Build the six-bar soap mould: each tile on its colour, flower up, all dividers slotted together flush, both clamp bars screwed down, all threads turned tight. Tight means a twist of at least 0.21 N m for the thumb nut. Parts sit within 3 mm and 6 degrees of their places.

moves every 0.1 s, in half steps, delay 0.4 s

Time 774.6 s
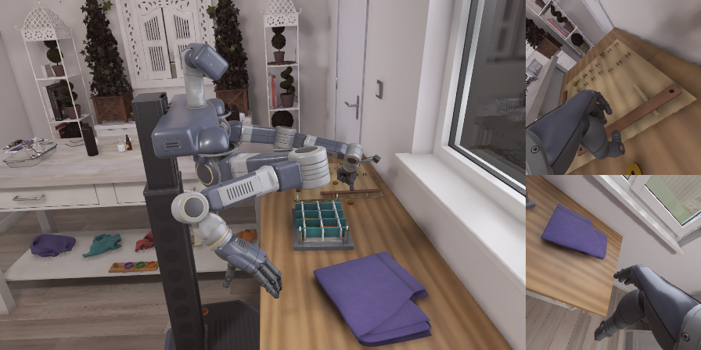C524 R487641410500600500599500486096t515488623i521606624m504606625r487607622l472604602e523584446 L590682611500600500499500400020t516478607i517429608m506457574r490460566l479461560e517619614

L497510500
L497506500
hold
hold
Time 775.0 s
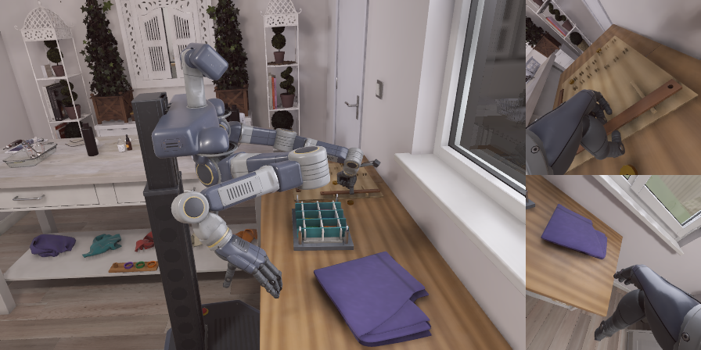C524 R487641410500600500599500486096t515488623i521606624m504606625r487607622l472604602e523584446 L590686611500600500499500400020t516478607i517429608m506457574r490460566l479461560e517620613

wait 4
Lt501495499i501505500
hold
Lt501495500
Li500505500
Li500505500
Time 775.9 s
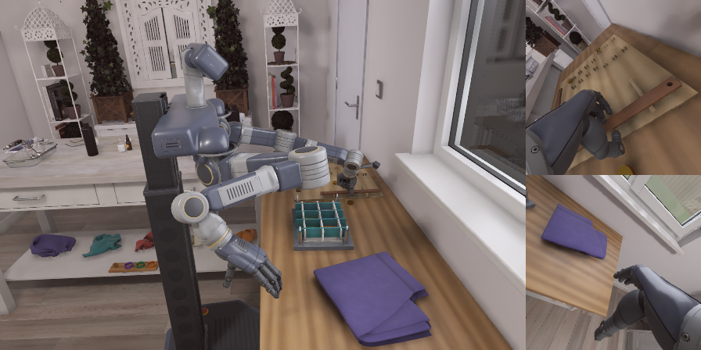C524 R487641410500600500599500486096t515488623i521606624m504606625r487607622l472604602e523584446 L590688611500600500499500400020t516478607i517429608m506457574r490460566l479461560e517621612

Lt500498500
Lt500497500
Lt500498499i501503499
Lt501492496i502510495m500500498r500500497l500500498
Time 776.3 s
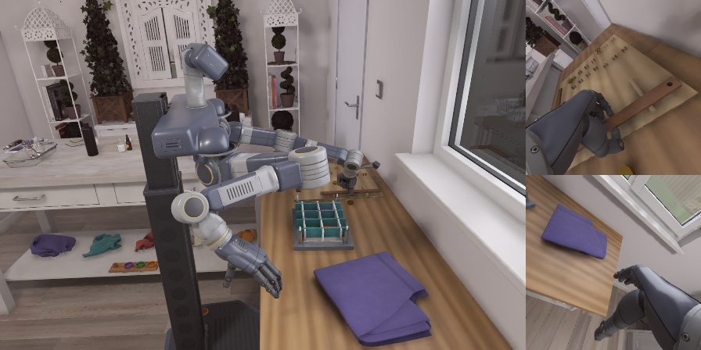C524 R487641410500600500599500486096t515488623i521606624m504606625r487607622l472604602e523584446 L590688611500600500499500400012t517473607i518434608m506457574r490460566l479461560e517621612

Lt501486493i503515492m500500497
Lm500500497r500500497l501500497
Lt501486494i502514493m500500497r500500497l501499497
Lt501488495i502513494m500500497r500500497
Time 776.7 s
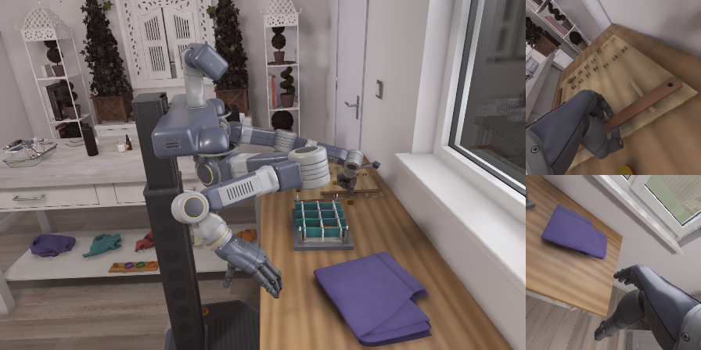C524 R487641410500600500599500486096t515488623i521606624m504606625r487607622l472604602e523584446 L590688611500600500499500400009t517471607i518437608m506457574r490460566l479461560e517621612

Lt501490495i501512494m500500497r500500497l500500498
Lt501491496i502510495m500500497r500500497l500500498
L499496501t501493497i501508496m500500497l500500498
L499490501t501494497m500500497r500499497l500499498e504488499
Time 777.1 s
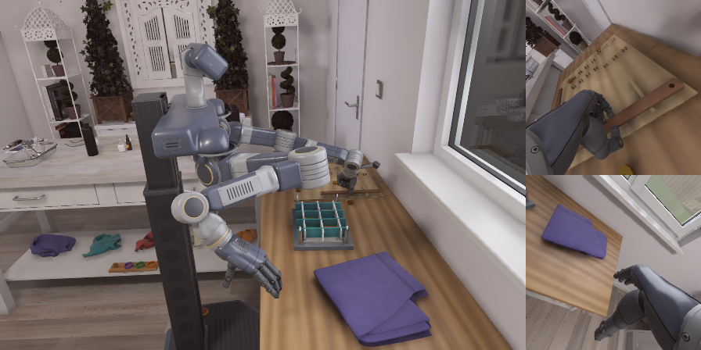C524 R487641410500600500599500486096t515488623i521606624m504606625r487607622l472604602e523584446 L590688611500600500499500400008t517470607i518438608m506457570r490460562l479460556e517621612

L497478500t500495497i501507497m500500497l500499498
L496464496t500496497i501506497l500499498
L492454483499510501500m500499498r499499499
L486446467499528501500t500497498i501505498l500499499
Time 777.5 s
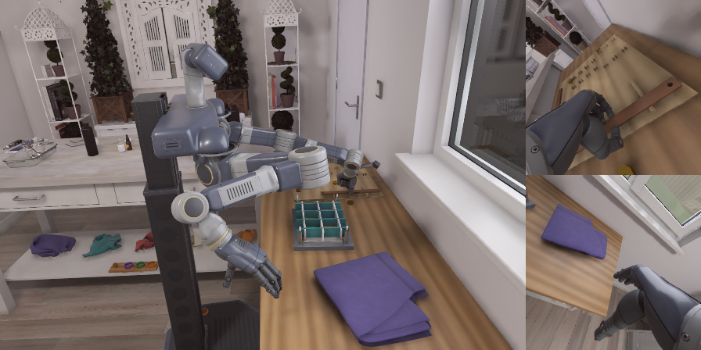C524 R487641410500600500599500486096t515488623i521606624m504606625r487607622l472604602e523584446 L590687611500600500499500400008t518470607i518438608m506457566r490460559l479460554e517621612

L480448454500540500500r499498499
L477460445500546500500m500499500r500499500
L476468438500548500500t499497498m500500501l500500501e492486527
L475474434499548499500e493484522
